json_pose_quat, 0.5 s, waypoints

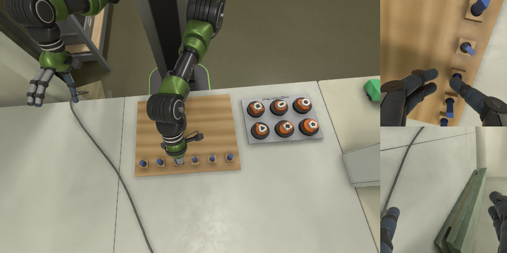R 460 -317 255, 82 -21 -53, 51 -13 85, 126, tips 0 -75 146, 12 74 147, -12 74 147. L 608 35 89, -7 0 -100, 99 11 -7, 17, tips 0 17 145, 12 -16 147, -12 -17 147. Base. Camera 771 99 742, -36 -3 -93, 7 100 -6
{"right": {"position": [0.460, -0.317, 0.255], "rotation": [0.384, 0.691, 0.535, 0.299], "gripper": 0.126, "thumb": [0.000, -0.075, 0.146], "index": [0.012, 0.074, 0.147], "middle": [-0.012, 0.074, 0.147]}, "left": {"position": [0.608, 0.035, 0.089], "rotation": [0.026, -0.666, -0.745, 0.025], "gripper": 0.017, "thumb": [0.000, 0.017, 0.145], "index": [0.012, -0.016, 0.147], "middle": [-0.012, -0.017, 0.147]}, "base": [0.000, 0.000, 0.000]}

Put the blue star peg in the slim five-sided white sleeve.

{"right": {"position": [0.460, -0.318, 0.255]}, "left": {"position": [0.638, -0.113, 0.088], "rotation": [0.026, -0.732, -0.680, 0.022], "thumb": [0.000, 0.017, 0.146]}}
